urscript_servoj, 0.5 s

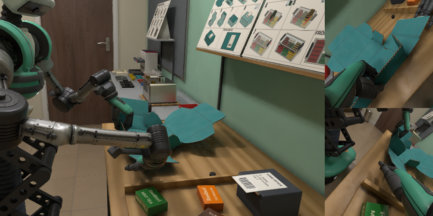R joints 42 70 -47 86 112 -73 -88, 442 -355 8, -1 0 -100, 3 100 0, 28, tips 56 104 74, 26 140 101, 5 153 102, -17 142 101, -40 121 88. L joints 32 18 -47 122 13 -98 40, 411 -1 59, -13 1 -99, -96 25 12, 0, tips 15 -40 124, 20 -55 125, 4 -51 126, -12 -46 120, -28 -50 109. Torso joints 216. Base. Camera 313 -1041 459, 24 93 -28, 97 -24 3
servoj([0.7388, 1.2300, -0.8212, 1.4994, 1.9617, -1.2703, -1.5376]) # right
rq_move(181) # right
set_thumb([0.056, 0.104, 0.074]) # right
set_index([0.026, 0.140, 0.101]) # right
set_middle([0.005, 0.153, 0.102]) # right
set_ring([-0.017, 0.142, 0.101]) # right
set_little([-0.040, 0.121, 0.088]) # right
servoj([0.5598, 0.3088, -0.8258, 2.1276, 0.2257, -1.7146, 0.7036]) # left
rq_move(255) # left
set_thumb([0.015, -0.040, 0.124]) # left
set_index([0.020, -0.055, 0.125]) # left
set_middle([0.004, -0.051, 0.126]) # left
set_ring([-0.012, -0.046, 0.120]) # left
set_little([-0.028, -0.050, 0.109]) # left
set_torso([0.216])
set_base([0.000, 0.000, 0.0000])

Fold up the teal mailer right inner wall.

servoj([0.7931, 1.2684, -0.7870, 1.6868, 1.9447, -1.2839, -1.3379]) # right
set_index([0.026, 0.143, 0.097]) # right
set_middle([0.004, 0.153, 0.102]) # right
set_ring([-0.017, 0.145, 0.097]) # right
set_little([-0.040, 0.123, 0.085]) # right
servoj([0.4532, 0.4192, -0.9425, 2.1830, -0.0030, -1.4954, 0.7926]) # left
set_thumb([0.013, -0.064, 0.112]) # left
set_index([0.020, -0.041, 0.119]) # left
set_middle([0.005, -0.043, 0.121]) # left
set_ring([-0.012, -0.045, 0.120]) # left
set_little([-0.028, -0.051, 0.109]) # left
set_base([0.000, 0.000, 0.0002])
